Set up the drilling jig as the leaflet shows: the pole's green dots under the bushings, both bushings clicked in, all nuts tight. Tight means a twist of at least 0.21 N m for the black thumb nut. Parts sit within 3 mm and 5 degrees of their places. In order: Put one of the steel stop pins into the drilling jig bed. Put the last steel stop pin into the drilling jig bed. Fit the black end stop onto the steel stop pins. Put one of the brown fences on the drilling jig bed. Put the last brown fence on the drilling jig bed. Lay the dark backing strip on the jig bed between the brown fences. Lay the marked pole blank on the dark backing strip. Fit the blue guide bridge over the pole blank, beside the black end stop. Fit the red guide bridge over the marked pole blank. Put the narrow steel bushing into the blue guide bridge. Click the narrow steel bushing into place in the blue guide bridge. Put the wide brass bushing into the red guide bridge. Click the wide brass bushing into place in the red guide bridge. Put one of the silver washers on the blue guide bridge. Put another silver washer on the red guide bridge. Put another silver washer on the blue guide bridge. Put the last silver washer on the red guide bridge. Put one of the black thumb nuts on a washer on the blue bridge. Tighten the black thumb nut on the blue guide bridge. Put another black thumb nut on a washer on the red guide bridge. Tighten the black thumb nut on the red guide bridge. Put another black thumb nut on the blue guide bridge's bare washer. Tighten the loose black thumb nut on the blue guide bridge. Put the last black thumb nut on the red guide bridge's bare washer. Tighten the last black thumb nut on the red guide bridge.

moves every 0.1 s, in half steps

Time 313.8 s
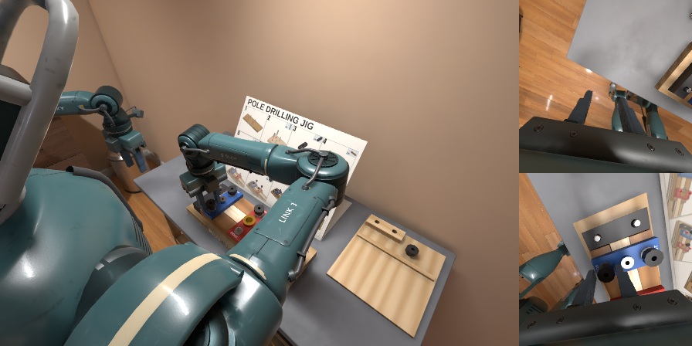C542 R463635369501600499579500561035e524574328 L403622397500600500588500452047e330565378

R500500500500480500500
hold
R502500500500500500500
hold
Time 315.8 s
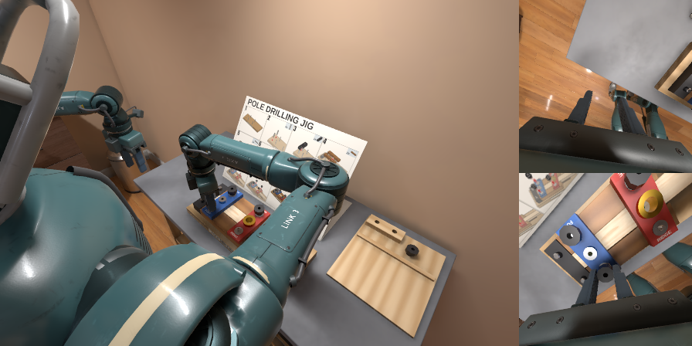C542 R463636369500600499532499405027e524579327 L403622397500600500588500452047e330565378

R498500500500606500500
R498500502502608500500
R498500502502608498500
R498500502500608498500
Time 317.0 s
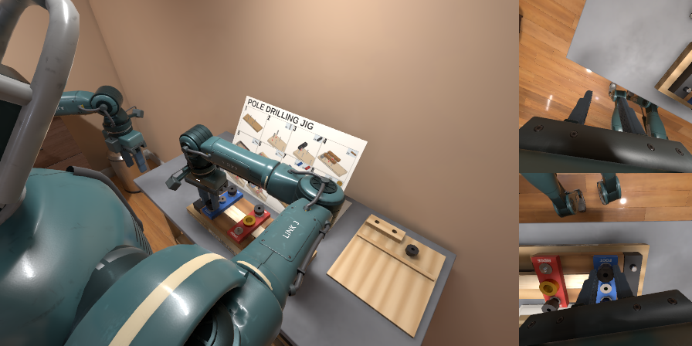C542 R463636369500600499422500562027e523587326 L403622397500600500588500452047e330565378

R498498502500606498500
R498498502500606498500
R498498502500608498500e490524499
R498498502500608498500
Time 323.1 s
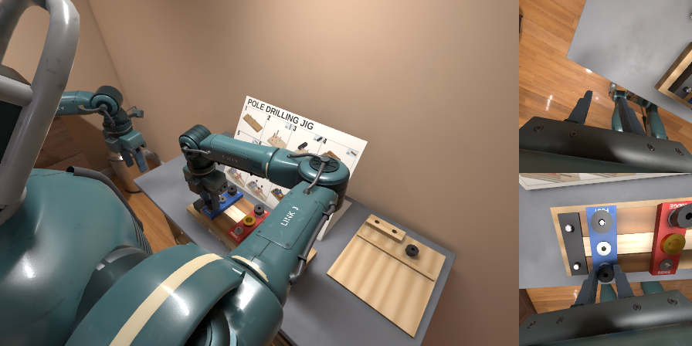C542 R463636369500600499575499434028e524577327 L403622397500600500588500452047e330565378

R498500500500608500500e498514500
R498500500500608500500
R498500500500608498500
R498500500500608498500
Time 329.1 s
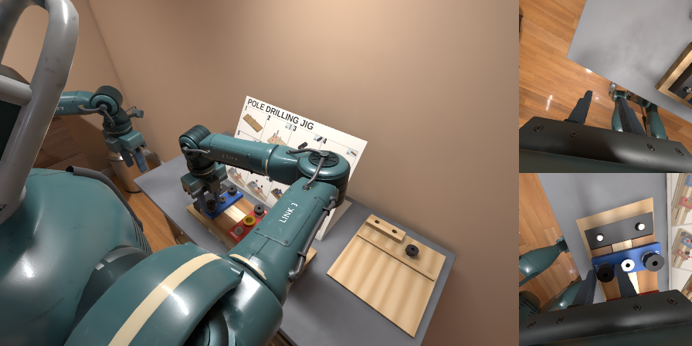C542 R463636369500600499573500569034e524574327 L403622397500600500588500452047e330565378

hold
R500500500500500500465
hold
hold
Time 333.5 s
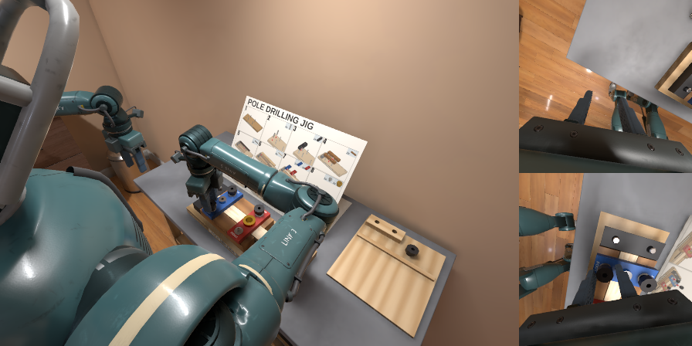C542 R463636369500600500524500597035e521594325 L403622397500600500588500452047e330565378

R500502498498428500500
R500500500500412500500
R500500500500410500500
R500500500500410500500
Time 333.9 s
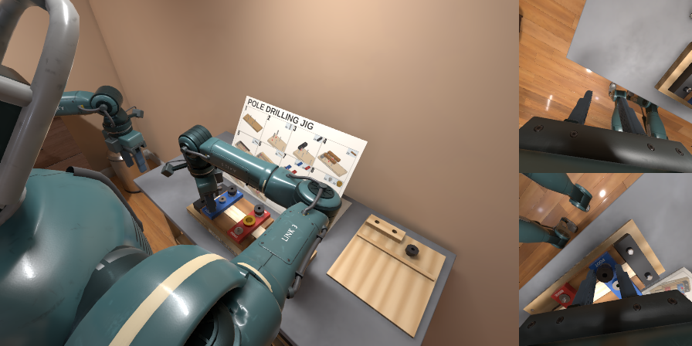C542 R463636369500600499460501592035e522590325 L403622397500600500588500452047e330565378

R500500500500416500500
R500500500500448500500
R500500500500482500500
hold
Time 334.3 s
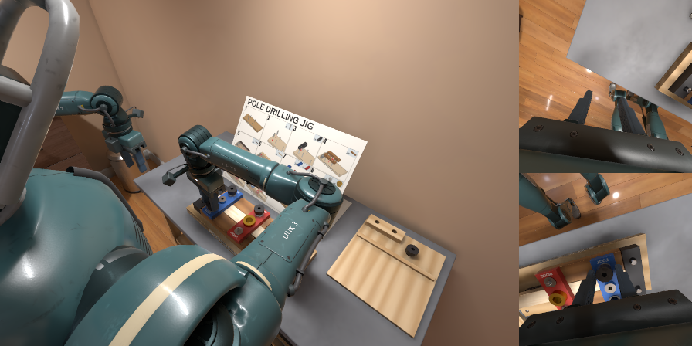C542 R463636369500600500433501574035e522588326 L403622397500600500588500452047e330565378

hold
R500500500500502500465
hold
hold
hold
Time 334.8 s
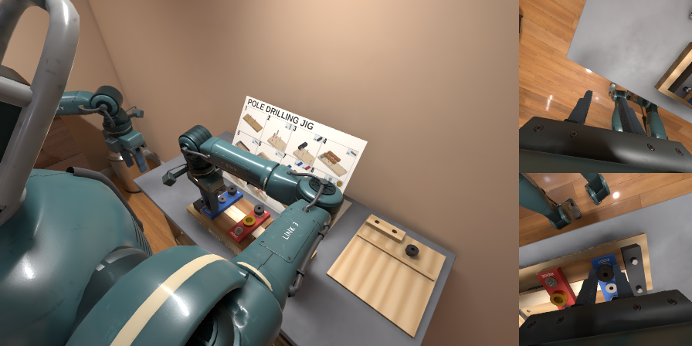C542 R463636369501600499433501574028e523588326 L403622397500600500588500452047e330565378

R498500502500504500500
R498500502500528500500
R498500502500550500500
R498500502500540500500
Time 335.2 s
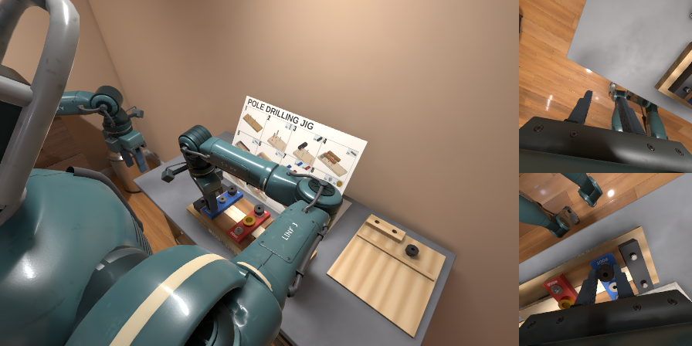C542 R463636369501600499450501587029e522589326 L403622397500600500588500452047e330565378

R498500502502518500500
hold
hold
R498500502500526502500
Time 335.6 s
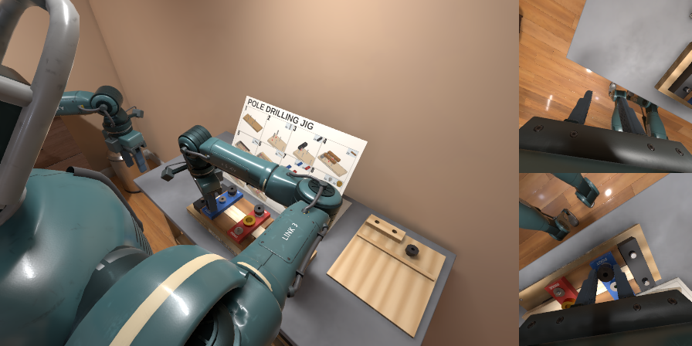C542 R463636369501600499453501588029e522589326 L403622397500600500588500452047e330565378

R498500502500546502500
R499500504502534500500
hold
hold
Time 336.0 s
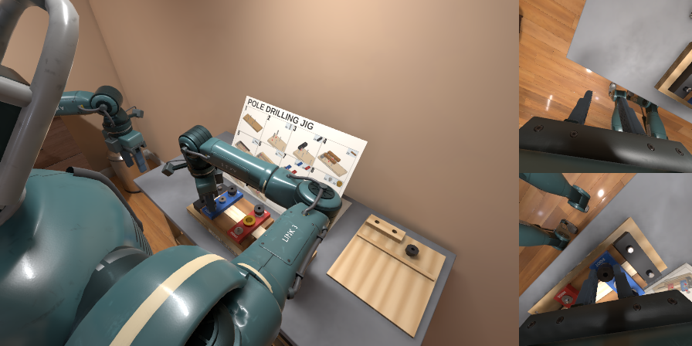C542 R463636369501600499473501596028e522590325 L403622397500600500588500452047e330565378

R498500502500526500500
R498500502500544500500
R498500502502530500500
R500500502502512500500
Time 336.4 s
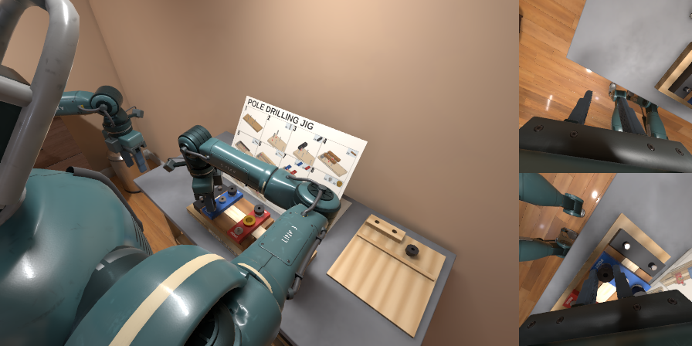C542 R463636369501600499491501600027e522591325 L403622397500600500588500452047e330565378

hold
hold
R500500502500506500511
hold
R500500502
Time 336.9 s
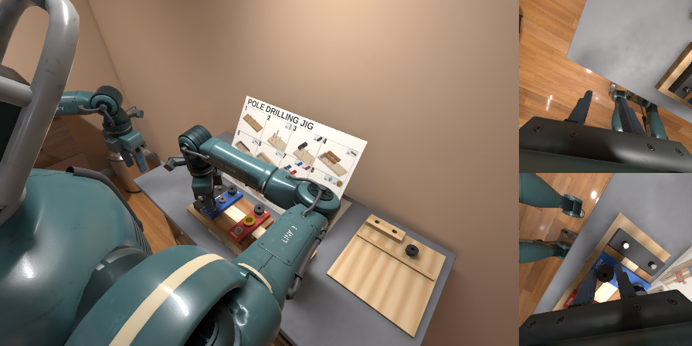C542 R463636369501600499494501600037e522591325 L403622397500600500588500452047e330565378

hold
hold
hold
R500472500
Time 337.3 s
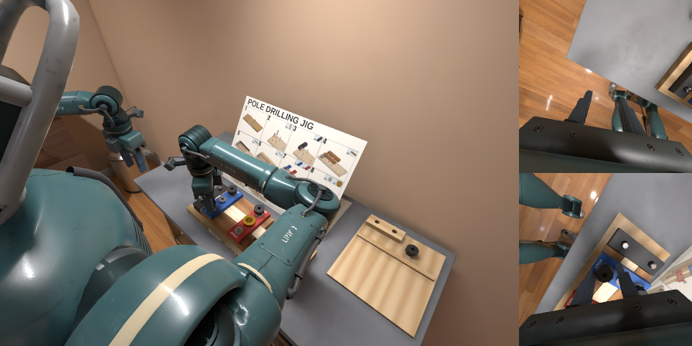C542 R463636369501600499495501600038e522591325 L403622397500600500588500452047e330565378

R502440498e507458509
R507416497500498500500e517418511
R517408494500500500505e524398504
R548424489498504500500e543408480
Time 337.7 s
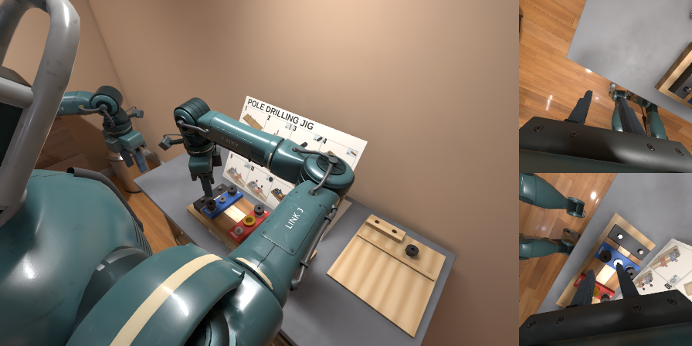C542 R466617368501600500495500600042e525576327 L403622397500600500588500452047e330565378

R577448483498506500500e559438458 Le500498500
R596478480500506500500e565476443
R601504477500506500500
R603518475498506500500
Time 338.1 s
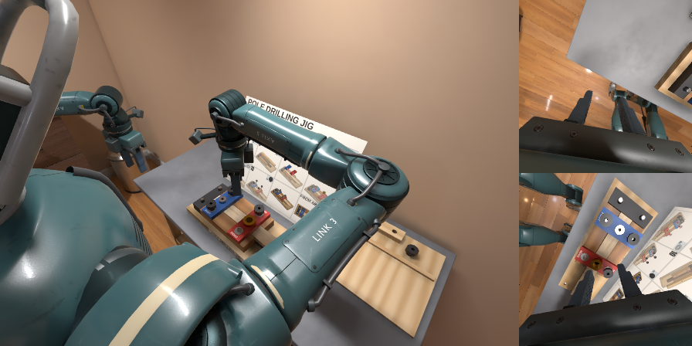C542 R484613364500600500499500600043e539569315 L403622397500600500588500452047e330565378

R603516477500506500500
R602516479500508500500
R602516479500508500500
R602516479500506500500
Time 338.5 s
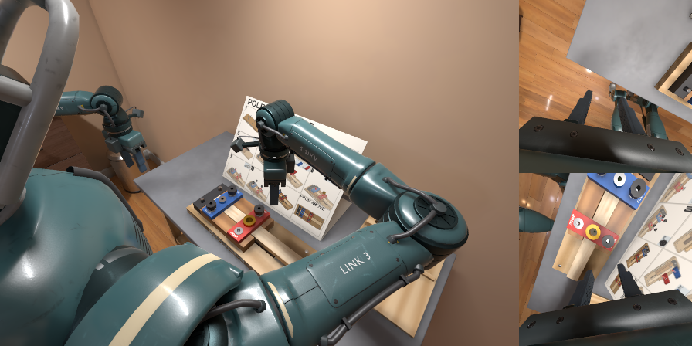C542 R510617358500600500505500600043e550571299 L403622397500600500588500452047e330565378

R605516477500506500500
R605516477500506500500
R604516479500508500500
R602516479500508498500
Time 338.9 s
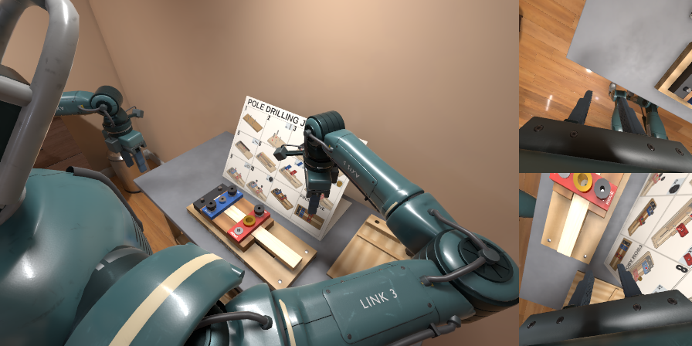C542 R533621353499600500510500599043e556573284 L403622397500600500588500452047e330565378

R603516477500506498500
R603516477500506500500
R604516479500508500500
R602516481500508500500e504494472
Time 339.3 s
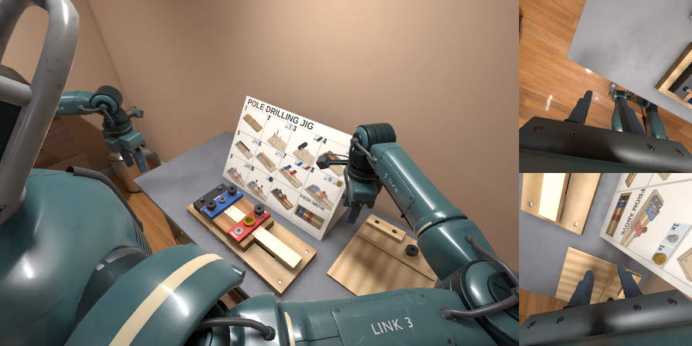C542 R557625348499600500515500599043e557574274 L403622397500600500588500452047e330565378

R602516479500506500500
R602514479500506498500
R604516479500508498500
R605516477500508498500
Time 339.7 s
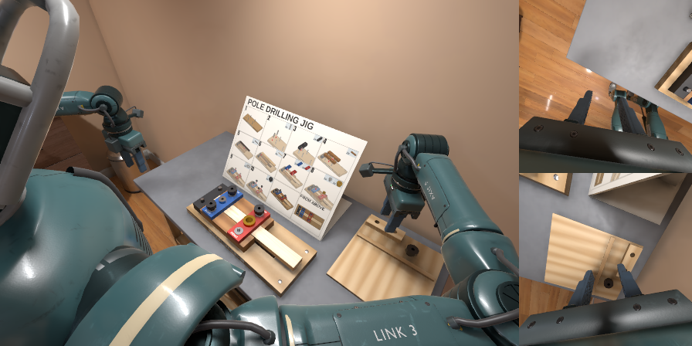C542 R580628342499600500521500598043e558573271 L403622397500600500588500452047e330565378

R600520479500506500500
R583534484500506500500
R564550489
R537556495500502498500
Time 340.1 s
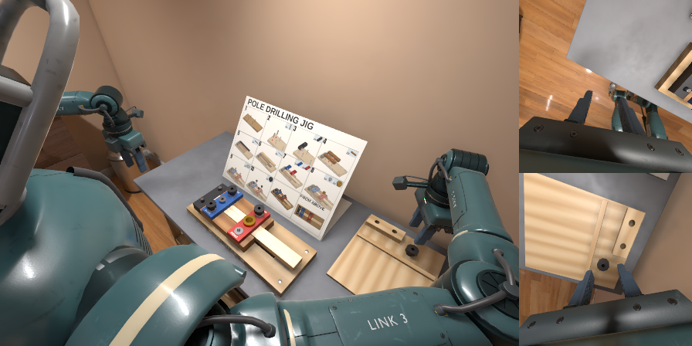C542 R597637338499600500524500597043e557576275 L403622397500600500588500452047e330565378

R514552498
R502530500
hold
hold
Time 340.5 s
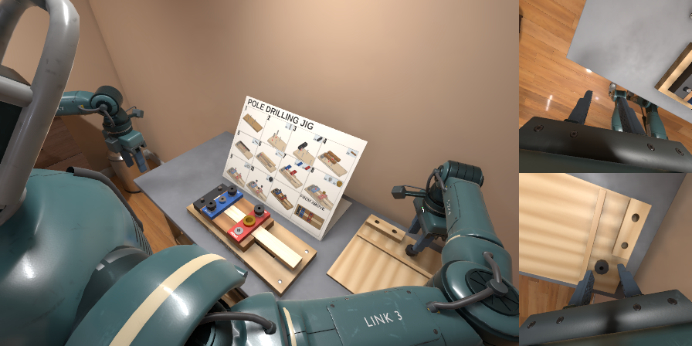C542 R597642338500600500524500597043e557579276 L403622397500600500588500452047e330565378

hold
hold
R501518492500502500500
R500536486500506500500
R500540488
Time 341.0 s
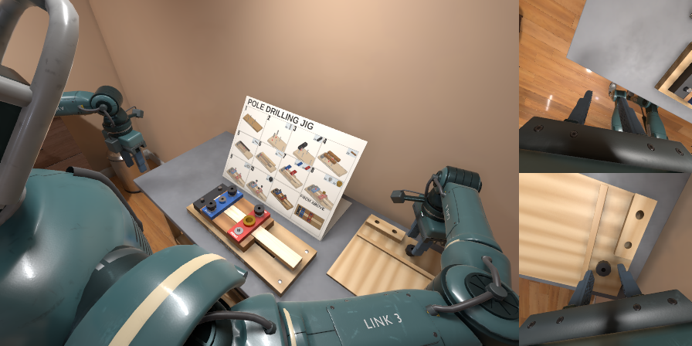C542 R597646337500600500527500596043e557580275 L403622397500600500588500452047e330565378

R501534496
R500520500
hold
hold
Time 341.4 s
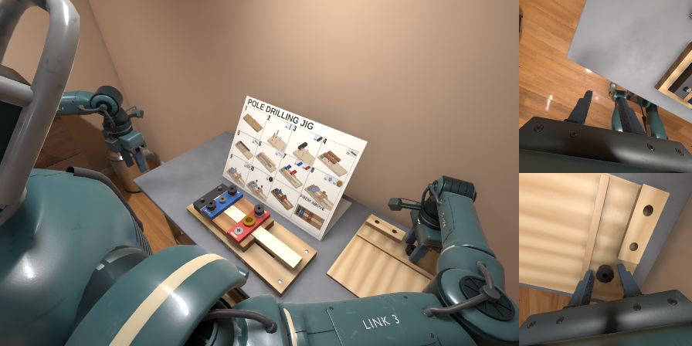C542 R598651336500600500527500596043e556582275 L403622397500600500588500452047e330565378

R500500500500500500460
R500500500500500500460
R500500500500500500460
hold
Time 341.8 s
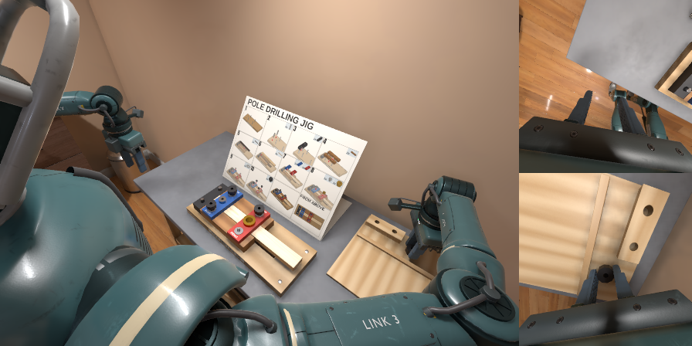C542 R597651336500600500527500596027e556582275 L403622397500600500588500452047e330565378

hold
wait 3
R496474499
R490450500500498500500
R469452501500486500500
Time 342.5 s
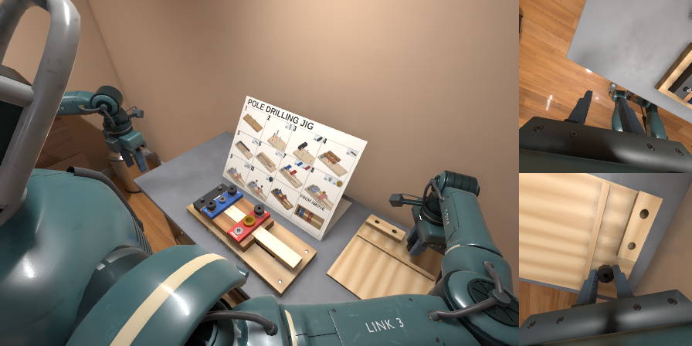C542 R597647336500600500527500596027e557580274 L403622397500600500588500452047e330565378

R449470504500472500500
R437482505500466500500
R430488506500464500500
R428490507500464502500
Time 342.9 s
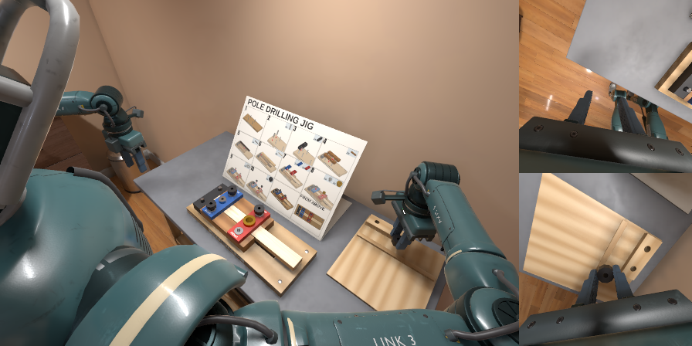C542 R583640338501600500502500600027e558578268 L403622397500600500588500452047e330565378

R428490505500466502500
R428490507500466502500
R428490507500464500500
R428490505500464500500
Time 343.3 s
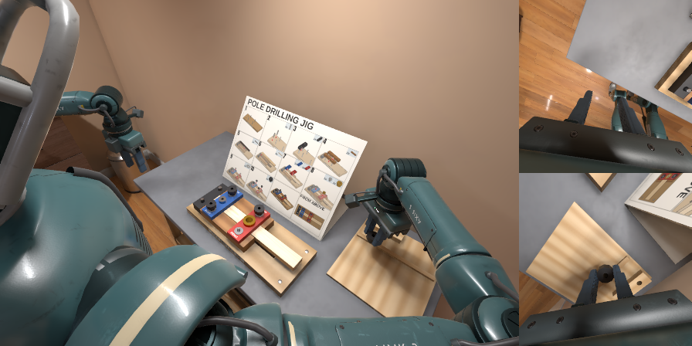C542 R567638339500600500475500597027e558577265 L403622397500600500588500452047e330565378

R430490506500464502500
R430490508500464502500
R428490507500466500500
R428490505500466500500
